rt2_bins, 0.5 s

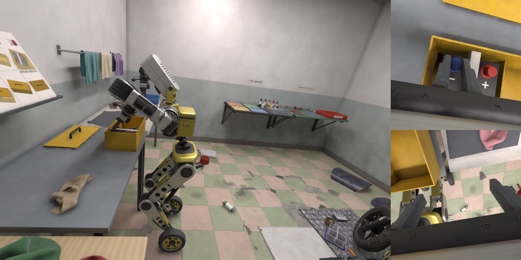R 254 -320 1081, 0 0 -100, 0 -100 0, 110. L 376 55 959, 59 -2 -81, -4 -100 0, 18. Base. Camera 70 1156 1400, -17 -92 -35, -98 13 13

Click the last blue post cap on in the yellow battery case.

0 128 128 128 128 128 128 0 130 128 116 128 128 128 255 128 128 128
